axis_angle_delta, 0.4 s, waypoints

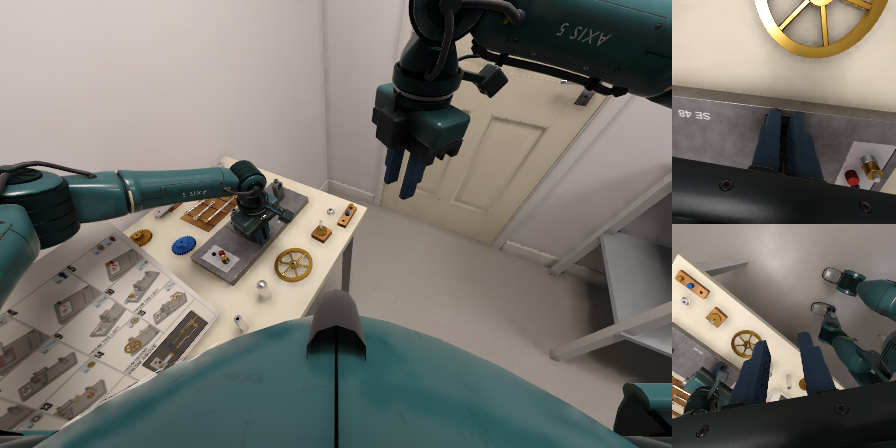R 394 -93 343, -1 1 -100, -88 -47 1, 28. L 522 197 41, 4 7 -100, -82 58 0, 9. Base. Head 0 50. Camera 106 0 593, 64 0 -77, 0 -100 0

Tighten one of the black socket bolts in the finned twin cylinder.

right position: 0.0 0.0 0.0; rotation: -0.03 1.00 -0.06 0.1
left position: 0.1 0.0 0.0; rotation: -0.01 0.05 -1.00 5.3; gripper: 2.4
base: 0.0 0.0 0.0
